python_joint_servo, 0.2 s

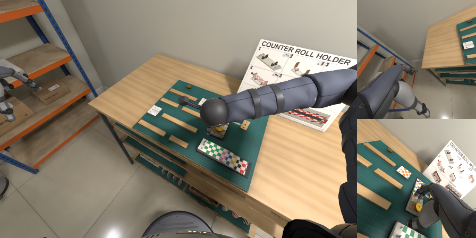R joints 95 37 -110 126 51 -98 127, 466 -161 90, 3 -2 -100, 82 -57 4, 64, tips 15 7 125, 24 86 125, 6 86 125, -10 40 66, -21 39 59. L joints 23 75 10 119 75 -93 26, 449 413 271, 0 0 -100, -100 0 0, 96, tips 15 12 123, 23 -106 124, 6 -106 125, -10 -40 67, -21 -39 60. Torso joints 714. Base. Head -3 51. Camera 126 -5 560, 63 -4 -78, -6 -100 0
right.servo_j([1.654, 0.637, -1.922, 2.201, 0.895, -1.702, 2.220])
right.gripper.move(0.064)
right.move_thumb(0.015, 0.007, 0.125)
right.move_index(0.024, 0.086, 0.125)
right.move_middle(0.006, 0.086, 0.125)
right.move_ring(-0.010, 0.040, 0.066)
right.move_little(-0.021, 0.039, 0.059)
left.servo_j([0.397, 1.306, 0.167, 2.078, 1.301, -1.620, 0.445])
left.gripper.move(0.096)
left.move_thumb(0.015, 0.012, 0.123)
left.move_index(0.023, -0.106, 0.124)
left.move_middle(0.006, -0.106, 0.125)
left.move_ring(-0.010, -0.040, 0.067)
left.move_little(-0.021, -0.039, 0.060)
torso.move(0.714)
base.move(0.000, 0.000, 0.000)
head.move(-0.059, 0.891)

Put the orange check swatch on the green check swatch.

right.servo_j([1.672, 0.633, -1.923, 2.032, 0.900, -1.594, 2.080])
right.move_little(-0.021, 0.039, 0.060)
left.servo_j([0.402, 1.309, 0.164, 2.076, 1.305, -1.621, 0.445])
left.move_middle(0.005, -0.106, 0.125)
left.move_ring(-0.010, -0.040, 0.066)
torso.move(0.713)
